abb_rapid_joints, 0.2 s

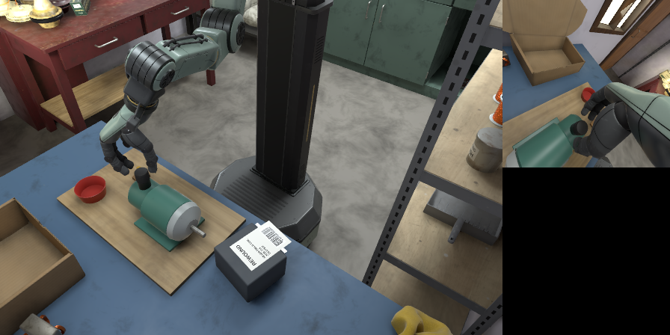R joints -22 34 75 -26 -106 78, 679 166 175, -9 19 -98, 43 -88 -21, 48, tips 20 22 149, 31 89 150, 8 90 150, -14 49 80. Torso joints 789. Base. Camera 976 764 771, -54 -47 -70, -66 75 0
MoveAbsJ [-22.0,34.0,75.3,-25.9,-105.7,78.1], vmax, fine, tool0;
g_MoveTo 48.3;
Set_thumb [19.9,21.9,148.7];
Set_index [30.7,89.1,150.1];
Set_middle [8.1,89.5,149.6];
Set_ring [-13.6,48.7,80.1];
Set_torso [789.3];
Set_base [0.0,0.0,0.0];

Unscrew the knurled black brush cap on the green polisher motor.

MoveAbsJ [-22.0,33.3,74.2,-25.7,-104.1,78.9], vmax, fine, tool0;
g_MoveTo 40.8;
Set_thumb [19.9,25.9,148.7];
Set_index [30.7,84.2,150.1];
Set_middle [8.1,84.5,149.6];
Set_base [-0.2,0.0,0.0];
